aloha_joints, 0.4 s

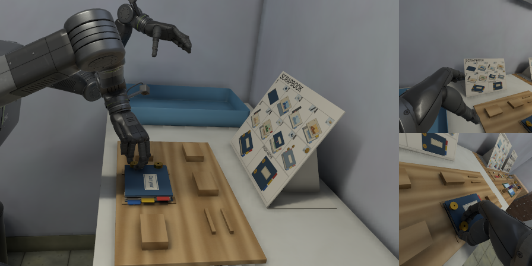R joints 130 11 -119 115 92 -90 150, 433 -79 47, -1 1 -100, 58 -82 -1, 22, tips 14 28 124, 23 65 125, 6 66 125, -10 43 56, -22 42 51. L joints 64 42 3 101 76 -87 39, 548 282 291, 21 -73 -65, -96 -3 -28, 96, tips 15 12 123, 21 -106 124, 4 -106 125, -13 -107 122, -28 -104 102. Torso joints 184. Base. Camera 405 -1064 521, 18 92 -36, 98 -16 10
[1.125, 0.737, 0.047, 1.764, 1.326, -1.526, 0.673, 1.00, 0.015, 0.012, 0.123, 0.021, -0.106, 0.124, 0.004, -0.106, 0.125, -0.013, -0.107, 0.122, -0.028, -0.104, 0.102, 2.269, 0.193, -2.078, 2.000, 1.601, -1.575, 2.617, 0.23, 0.014, 0.028, 0.124, 0.023, 0.065, 0.125, 0.006, 0.066, 0.125, -0.010, 0.043, 0.056, -0.022, 0.042, 0.051, 0.184, 0.000, 0.000, 0.000]

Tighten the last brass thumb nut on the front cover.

[1.126, 0.738, 0.048, 1.763, 1.327, -1.527, 0.672, 1.00, 0.015, 0.012, 0.123, 0.021, -0.106, 0.124, 0.004, -0.106, 0.125, -0.013, -0.107, 0.122, -0.028, -0.104, 0.102, 2.300, 0.480, -2.119, 2.279, 1.124, -1.202, 1.931, 0.34, 0.014, 0.023, 0.124, 0.023, 0.069, 0.125, 0.006, 0.070, 0.125, -0.010, 0.041, 0.061, -0.021, 0.040, 0.055, 0.183, 0.000, 0.000, 0.000]
